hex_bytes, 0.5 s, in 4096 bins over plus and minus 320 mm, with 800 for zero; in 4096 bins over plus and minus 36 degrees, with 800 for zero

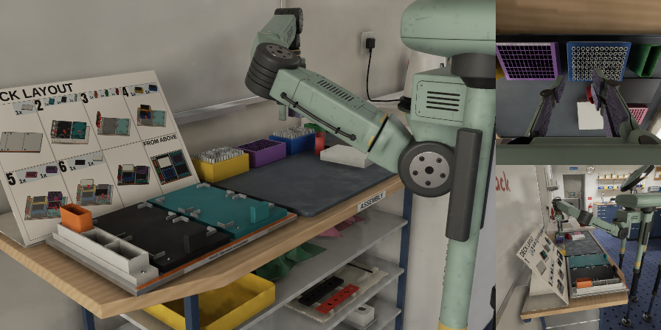R 108 283 1419, 1 100 -1, 68 0 73, 44. Base. Camera 403, -1 29 96, 100 2 0

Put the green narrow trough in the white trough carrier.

86AB0385A800800800A1D800800800
